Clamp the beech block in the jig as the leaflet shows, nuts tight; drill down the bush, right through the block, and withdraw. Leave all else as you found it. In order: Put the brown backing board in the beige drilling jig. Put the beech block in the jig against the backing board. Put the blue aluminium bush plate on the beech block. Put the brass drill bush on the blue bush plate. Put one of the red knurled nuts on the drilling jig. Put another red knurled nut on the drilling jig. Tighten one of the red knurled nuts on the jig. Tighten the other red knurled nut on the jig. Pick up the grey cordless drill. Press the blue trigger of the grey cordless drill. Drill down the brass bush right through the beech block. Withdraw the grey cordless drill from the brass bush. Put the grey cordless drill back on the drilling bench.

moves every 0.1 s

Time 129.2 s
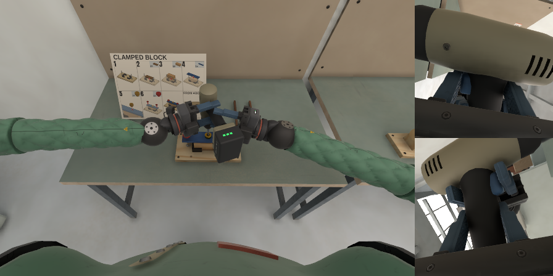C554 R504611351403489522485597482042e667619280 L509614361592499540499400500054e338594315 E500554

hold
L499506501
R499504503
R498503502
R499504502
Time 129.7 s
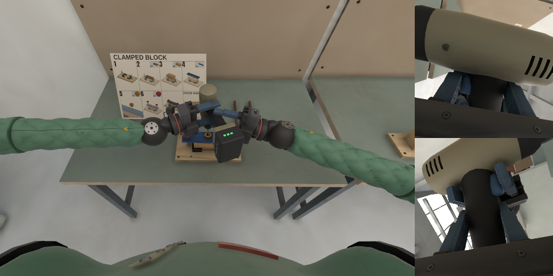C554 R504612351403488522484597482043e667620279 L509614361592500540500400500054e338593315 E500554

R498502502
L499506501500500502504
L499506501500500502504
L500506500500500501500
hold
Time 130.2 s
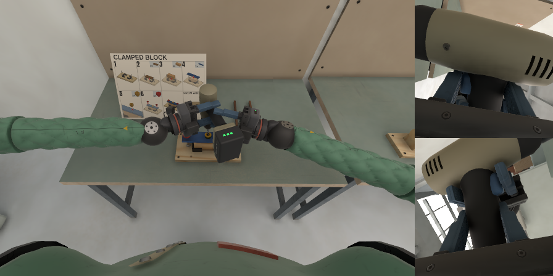C554 R504612351403488523484597482043e667620279 L509614361592500540499400500053e338593315 E500554

L499505500
hold
hold
hold
hold
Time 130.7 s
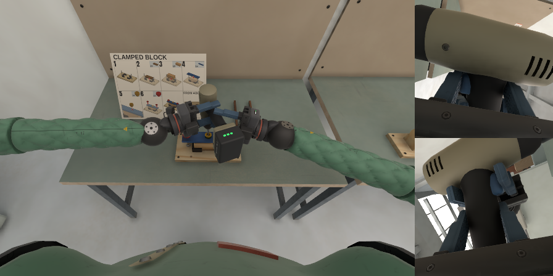C554 R504612351403488523484597482043e667620279 L509614361592500540499400501054e337594314 E500554

hold
hold
hold
hold
hold
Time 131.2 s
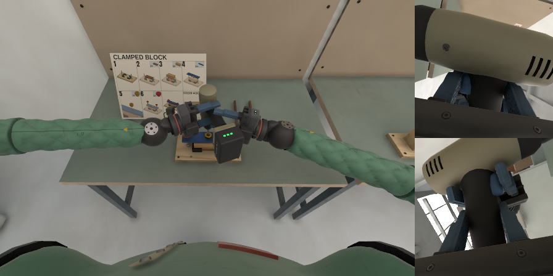C554 R504612351403489522484597482043e667620279 L509614361592500540499400500053e337594314 E500554

L499505501
hold
R499502501 L499506500
hold
L499506501
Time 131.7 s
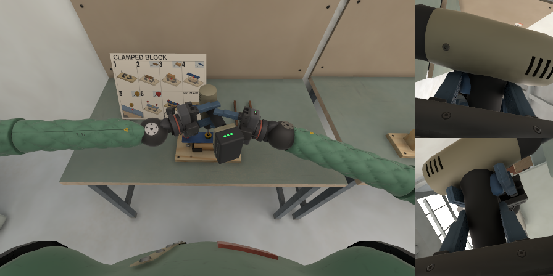C554 R504612351403489523484597482043e667620279 L509614361592499540499400500054e338594314 E500554

R498502502 L499506501
hold
hold
hold
R498504502 L499506501
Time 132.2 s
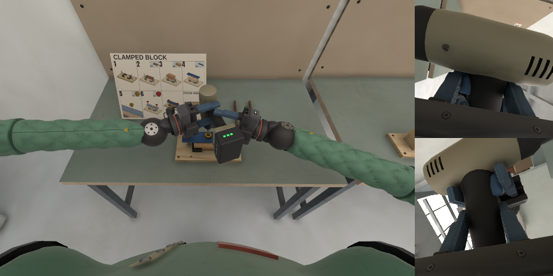C554 R504612351403488523484597482042e667620278 L509615361592499540499400500054e337594314 E500554

R498502501
hold
hold
hold
L499507501
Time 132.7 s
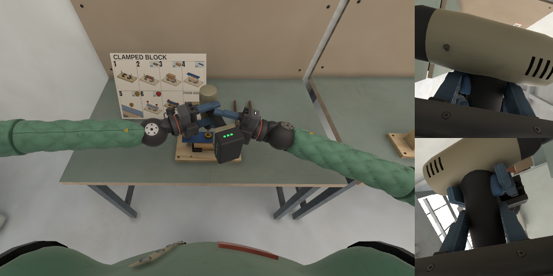C554 R504612351403488523484597483043e667621278 L509615361592499540499400500054e338595314 E500554

hold
R498502501
hold
hold
R498504501
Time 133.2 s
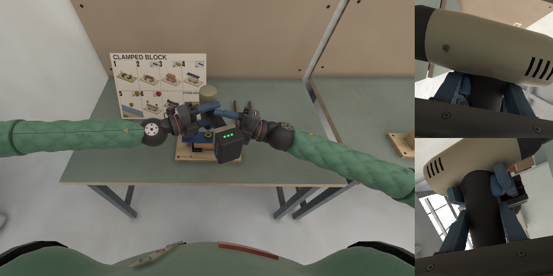C554 R504612351403487523483597482042e666622277 L509615361592499539499400500054e337595313 E500554

R498502501 L499506501
R498504501
R497502502
R498504502
R498502502
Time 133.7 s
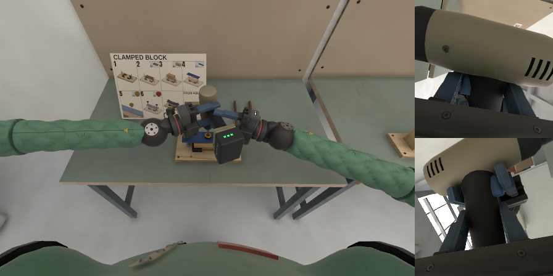C554 R504613351403487522483597483043e667621278 L509615361592499539499400500054e338595314 E500554

hold
R499504502 L499506501
R499502501
hold
hold
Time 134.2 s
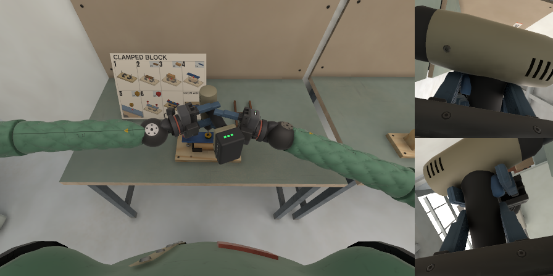C554 R504613351403487522483597483043e666622278 L509615361592499540499400500053e338595314 E500554

hold
hold
R498502502
L500506501
hold
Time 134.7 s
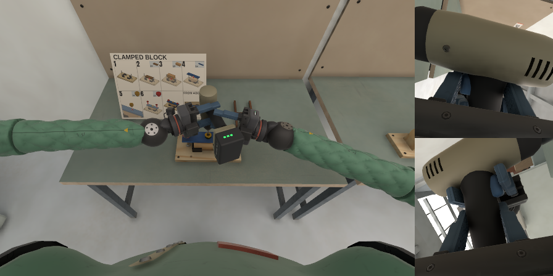C554 R504613351403489523485597482043e667621278 L509615361592500540500400500054e338595314 E500554

hold
hold
hold
R499496499500500500500 L500498499500500500500
hold
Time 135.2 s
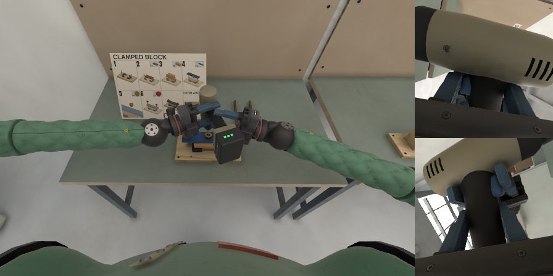C554 R504613351403488522484597482042e667621277 L509615361592499540499400501054e338595313 E500554

hold
hold
hold
hold
R499497499
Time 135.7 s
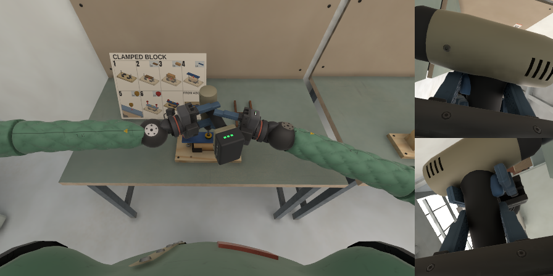C555 R504613350403489523485597482043e667620277 L509615360592499540498400501053e338595312 E500554

hold
hold
R499498499 L499500498
R498499499 L499501498
R498499499 L498502499
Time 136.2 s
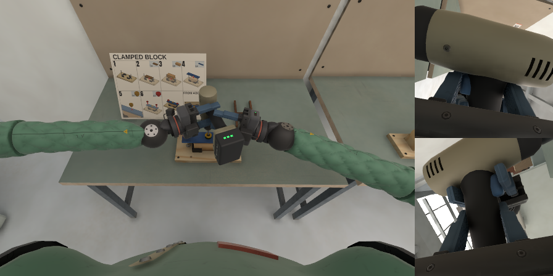C554 R504613350403489522485597482043e667620277 L509615360592499540498400500054e337595312 E500554

R498500500 L498503499
R498501500 L498504500
L498505500
R499501501
R499501501
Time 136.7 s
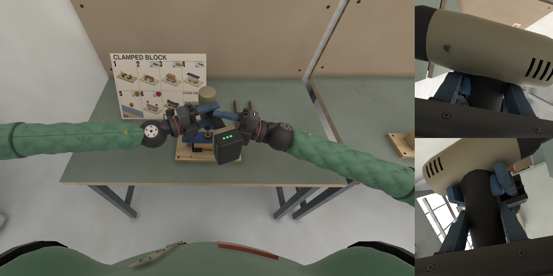C554 R503613350403489522485597483042e667621278 L509615361592498540498400500053e337597312 E500554

L499505501
hold
R499502502
hold
hold
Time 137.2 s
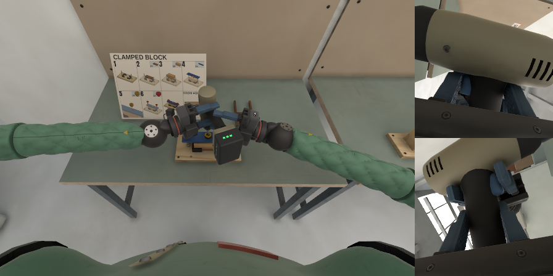C554 R503613350403487522483597483042e666622278 L509616361592498539498400500054e337598312 E500554

R498502502
L499506500499500502504
L499506500500500502504
hold
hold
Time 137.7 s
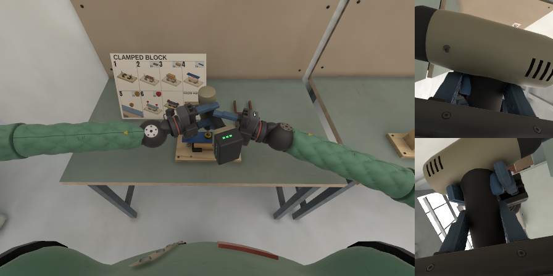C554 R503613350403488522484597483042e666622278 L509616361592498540498400500053e337598312 E500554

hold
R499502503
hold
R498503503
hold
